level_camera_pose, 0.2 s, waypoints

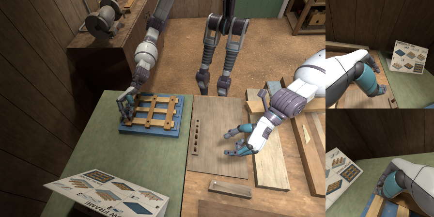R -314 804 580, 11 55 -82, -99 9 -7, 0, tips 22 44 153, 24 71 155, 9 56 79. L 172 671 307, -72 68 15, 19 -2 98, 28, tips 22 -24 153, 22 -92 155, 9 -55 93. Camera 892, -11 79 60, 99 13 0
R422701395511555418401509493000t500500500i500500500m500500500 L543668327428568515519498598028t500500500i500500500m500500500

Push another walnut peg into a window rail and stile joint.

R422704395512555418401510493000t501511497i502489496m500499501 L543668327428568515518498598028
